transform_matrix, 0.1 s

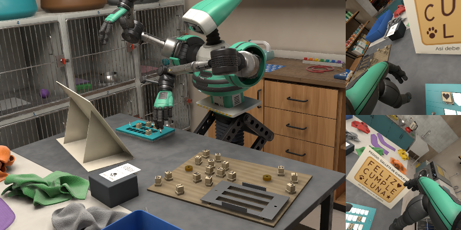R 480 -131 424, 0 0 -100, 100 0 0, 96, tips 15 -12 123, 21 106 124, 4 106 125, -13 107 122, -28 104 102. L 432 104 90, 0 -1 -100, -71 -70 1, 31, tips 15 -24 124, 24 -69 125, 6 -70 125, -10 -40 65, -22 -40 58. Base. Camera 1272 1498 667, -52 -80 -32, -83 56 -6
right matrix: 0.000 1.000 -0.001 0.480 1.000 0.000 0.000 -0.131 0.000 -0.001 -1.000 0.424; gripper: 0.096; thumb: 0.015 -0.012 0.123; index: 0.021 0.106 0.124; middle: 0.004 0.106 0.125; ring: -0.013 0.107 0.122; little: -0.028 0.104 0.102
left matrix: 0.701 -0.713 -0.002 0.432 -0.713 -0.701 -0.008 0.104 0.004 0.007 -1.000 0.090; gripper: 0.031; thumb: 0.015 -0.024 0.124; index: 0.024 -0.069 0.125; middle: 0.006 -0.070 0.125; ring: -0.010 -0.040 0.065; little: -0.022 -0.040 0.058
base: 0.000 0.000 0.000

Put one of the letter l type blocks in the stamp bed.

right matrix: 0.000 1.000 -0.001 0.479 1.000 0.000 -0.001 -0.131 -0.001 -0.001 -1.000 0.425
left matrix: 0.702 -0.712 0.001 0.450 -0.712 -0.702 0.000 0.177 0.001 -0.001 -1.000 0.092; thumb: 0.015 -0.023 0.124; middle: 0.006 -0.069 0.125
